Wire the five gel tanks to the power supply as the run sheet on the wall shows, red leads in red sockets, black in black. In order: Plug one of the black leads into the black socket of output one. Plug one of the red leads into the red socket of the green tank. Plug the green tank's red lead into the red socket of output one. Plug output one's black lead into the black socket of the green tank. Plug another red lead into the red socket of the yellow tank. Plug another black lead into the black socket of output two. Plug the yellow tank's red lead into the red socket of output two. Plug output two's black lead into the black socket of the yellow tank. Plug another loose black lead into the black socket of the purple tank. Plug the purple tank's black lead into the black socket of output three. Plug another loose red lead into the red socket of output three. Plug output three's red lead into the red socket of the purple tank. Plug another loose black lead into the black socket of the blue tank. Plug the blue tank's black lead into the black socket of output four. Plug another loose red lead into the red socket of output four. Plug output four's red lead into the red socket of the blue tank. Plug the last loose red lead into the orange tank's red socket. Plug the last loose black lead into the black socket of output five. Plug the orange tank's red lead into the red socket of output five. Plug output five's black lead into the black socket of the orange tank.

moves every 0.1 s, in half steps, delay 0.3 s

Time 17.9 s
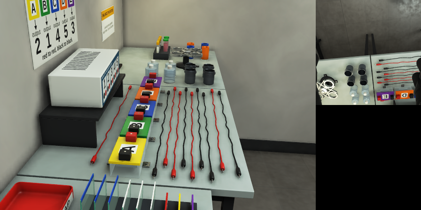C523 R646518615500600500477500403152t500408676i530590678m500590678r470590678e707415522

hold
Ri500503499r500503499
Ri500513494r500513494
Ri500520490r500520490
Ri500528483r500528483
Ri500522485r500522485
Ri500512491r500512491
Ri500506495r500506495
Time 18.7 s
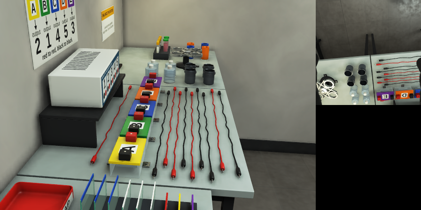C523 R646518615500600500477500403152t500408676i530605671m500590678r470605671e707415522

Ri500503497r500503497
hold
R496506488500504500500t500504500i500502498m500497500r500502498
R489516472502510501500t500507500m500493500
R478528447502518501500t500510500m500490500
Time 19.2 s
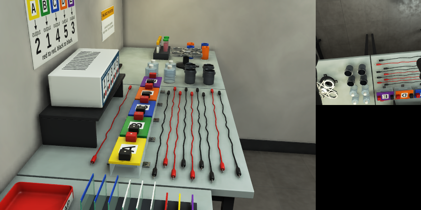C523 R646518615500600500477500403152t500407676i530622659m500590678r470622659e707415522

R468540425502526501500t500510500m500490500
R458550411503530502500t500510499m500490499
R452552406503534502500t500508499m500490499
R450554402503536502500t500507500m500490500
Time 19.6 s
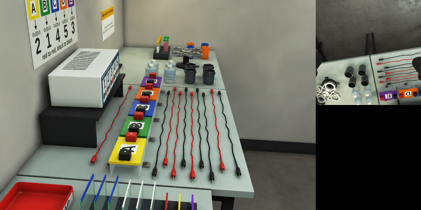C523 R643522607500600500467500406142t500416676i530622660m500581679r470622660e707414519

R450554402503538499500t500506500m500489500
R454554402503540499500t500507500m500489500
R459554402502540501500t500507500m500488500
R466554402501538503500t500508500m500489500
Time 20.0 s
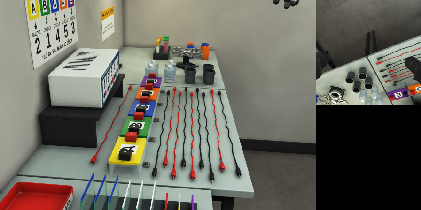C523 R632534586500600504443503418120t500425676i530622660m500569678r470622660e706413511

R468554401499538506500t500508500m500489500
R470556402498536508500t500509499m500488497
R471554401499530509500t500509499m500488492
R468554401501528510500t500509500m500488488
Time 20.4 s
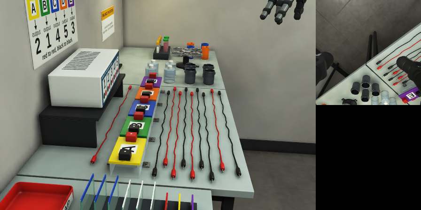C523 R623548563500600506419504441096t500434676i530622660m500553678r470622660e703412507

R467554400500526512500t500510500m500490485
R465554404500526512500t500510500m500490489
R465552407501526510500t500510496m500490494
R467546415499524509500t500510491m500490499
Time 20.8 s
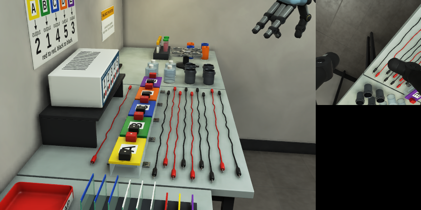C523 R617558544496600507409499459072t500443676i530622660m500538668r470622660e700412504

R472540427499522506500t500511486m500489500
R478532444498520503500t500510485m500490500
R483522459498514503500t500510490m500495500
R491512476500508504500t500508495m500496500
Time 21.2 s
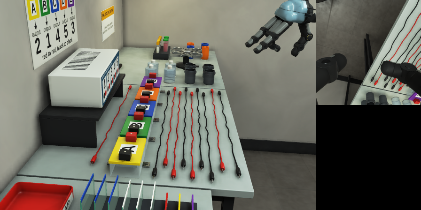C523 R610569524491599509403493477047t500456670i530622660m500527660r470622660e693414503

R498504492t500507499
Rt500506501
Rt500506501
Rt500506500
